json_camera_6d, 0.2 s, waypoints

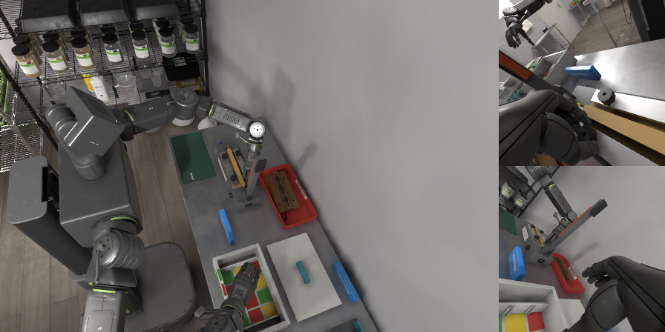R -22 343 912, 11 20 97, 37 -92 15, 81, tips 13 -11 103, 18 89 104, 3 89 105, -11 90 102, -24 88 86. L -8 32 1277, -7 60 80, 16 -78 60, 18, tips 15 -24 105, 21 -55 106, 4 -54 106, -9 -35 47, -18 -35 43. Base. Camera 1978, 7 -59 -80
{"right": {"position": [-0.022, 0.343, 0.912], "rotation": [-0.923, -0.343, 0.174, 0.369, -0.917, 0.149], "gripper": 0.081, "thumb": [0.013, -0.011, 0.103], "index": [0.018, 0.089, 0.104], "middle": [0.003, 0.089, 0.105], "ring": [-0.011, 0.090, 0.102], "little": [-0.024, 0.088, 0.086]}, "left": {"position": [-0.008, 0.032, 1.277], "rotation": [-0.985, -0.165, 0.041, 0.156, -0.784, 0.601], "gripper": 0.018, "thumb": [0.015, -0.024, 0.105], "index": [0.021, -0.055, 0.106], "middle": [0.004, -0.054, 0.106], "ring": [-0.009, -0.035, 0.047], "little": [-0.018, -0.035, 0.043]}, "base": [0.000, 0.000, 0.000]}

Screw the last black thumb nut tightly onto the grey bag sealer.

{"right": {"position": [-0.022, 0.343, 0.912], "rotation": [-0.923, -0.343, 0.174, 0.369, -0.918, 0.149], "gripper": 0.081, "thumb": [0.013, -0.010, 0.104], "index": [0.018, 0.089, 0.104], "middle": [0.003, 0.089, 0.105], "ring": [-0.011, 0.090, 0.102], "little": [-0.023, 0.088, 0.086]}, "left": {"position": [-0.009, 0.031, 1.278], "rotation": [-0.987, -0.155, 0.031, 0.143, -0.792, 0.594], "gripper": 0.020, "thumb": [0.015, -0.024, 0.104], "index": [0.021, -0.056, 0.106], "middle": [0.004, -0.055, 0.105], "ring": [-0.009, -0.036, 0.047], "little": [-0.018, -0.034, 0.043]}, "base": [0.000, 0.000, 0.000]}
